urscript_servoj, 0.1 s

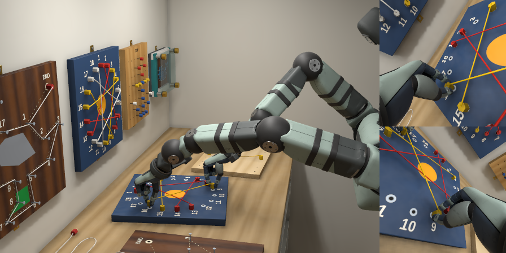R joints 139 -9 32 99 37 -3 25, 562 -52 864, 4 3 -100, 97 -24 3, 2, tips 12 29 105, 13 48 106, 6 38 53, -8 37 47. L joints 113 5 31 48 21 -27 -32, 720 123 866, 0 -5 -100, -97 24 -1, 1, tips 10 -30 105, 17 -48 107, 5 -38 52, -8 -36 47. Torso joints 602. Base. Camera 283 1433 1482, 22 -94 -27, -97 -23 -1
servoj([2.4194, -0.1495, 0.5555, 1.7344, 0.6381, -0.0574, 0.4412]) # right
rq_move(249) # right
set_thumb([0.012, 0.029, 0.105]) # right
set_index([0.013, 0.048, 0.106]) # right
set_middle([0.006, 0.038, 0.053]) # right
set_ring([-0.008, 0.037, 0.047]) # right
servoj([1.9643, 0.0946, 0.5469, 0.8422, 0.3675, -0.4644, -0.5596]) # left
rq_move(253) # left
set_thumb([0.010, -0.030, 0.105]) # left
set_index([0.017, -0.048, 0.107]) # left
set_middle([0.005, -0.038, 0.052]) # left
set_ring([-0.008, -0.036, 0.047]) # left
set_torso([0.602])
set_base([0.000, 0.000, 0.0000])

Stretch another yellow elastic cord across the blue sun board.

servoj([2.4160, -0.1498, 0.5543, 1.7347, 0.6371, -0.0558, 0.4411]) # right
rq_move(255) # right
set_thumb([0.014, 0.045, 0.100]) # right
set_index([0.016, 0.032, 0.099]) # right
set_ring([-0.008, 0.036, 0.047]) # right
servoj([1.9594, 0.0934, 0.5460, 0.8387, 0.3672, -0.4665, -0.5602]) # left
rq_move(255) # left
set_thumb([0.017, -0.048, 0.099]) # left
set_index([0.016, -0.030, 0.099]) # left
set_ring([-0.008, -0.036, 0.046]) # left
set_base([0.000, 0.000, 0.0003])
